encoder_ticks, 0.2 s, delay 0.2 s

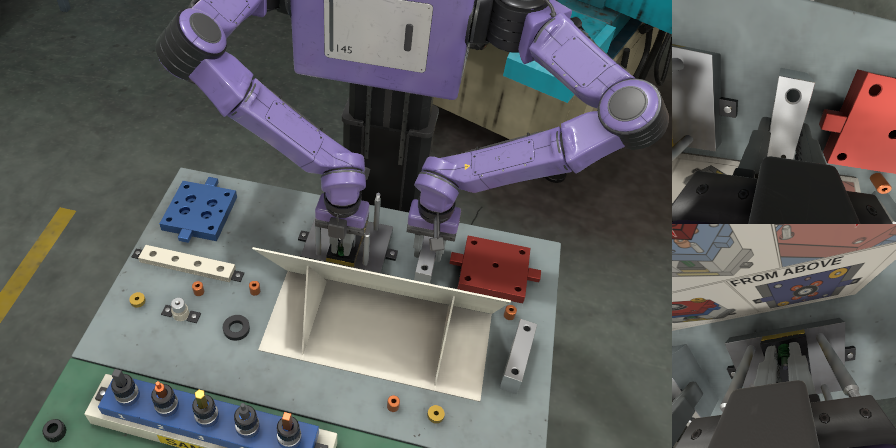R joints 103 7 50 106 -71 -59 109, 372 1 888, 0 0 -100, 0 -100 0, 14. L joints 94 49 48 129 -97 -69 -73, 321 171 864, 0 0 -100, -1 100 0, 32. Torso joints 847. Base. Camera 1202 211 1975, -62 -17 -77, -26 97 0
3220,2125,2618,3255,1244,1382,3287,14,3113,2601,2594,3519,949,1261,1212,32,847,0,0,2048

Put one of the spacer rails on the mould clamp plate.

3225,2127,2620,3259,1247,1380,3288,29,3112,2600,2595,3519,948,1261,1213,21,848,0,0,2048
